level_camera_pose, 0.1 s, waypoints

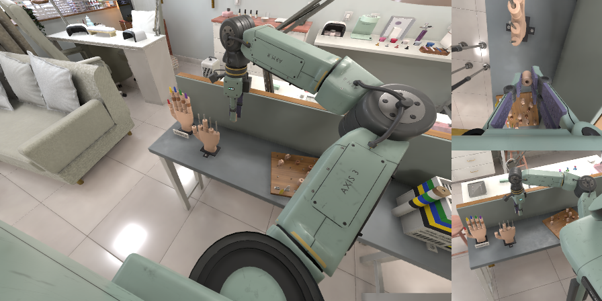R 31 360 489, 1 100 0, 32 0 95, 16. Base. Camera 565, 0 75 66, 100 0 0
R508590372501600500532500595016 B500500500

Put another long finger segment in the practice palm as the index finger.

R486582376500600500538500593007
